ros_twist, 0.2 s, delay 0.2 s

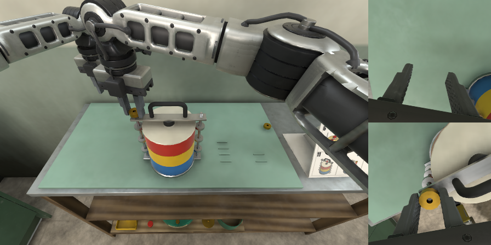R 435 130 236, 0 0 -100, -26 -97 0, 29. L 590 262 194, 0 0 -100, -17 -98 0, 50. Base. Head 0 46. Camera 121 0 518, 69 0 -72, 0 -100 0

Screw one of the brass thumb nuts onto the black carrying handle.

right_twist: {linear: {x: 0.002, y: 0.002, z: -0.001}, angular: {x: 0.00, y: -0.01, z: 0.04}}
right_gripper: {position: 0.044}
left_twist: {linear: {x: 0.000, y: 0.000, z: 0.000}, angular: {x: 0.00, y: 0.00, z: 0.00}}
left_gripper: {position: 0.050}
cmd_vel: {linear: {x: 0.000, y: 0.000}, angular: {z: 0.00}}
head: {pan: 0.00, tilt: 0.00}
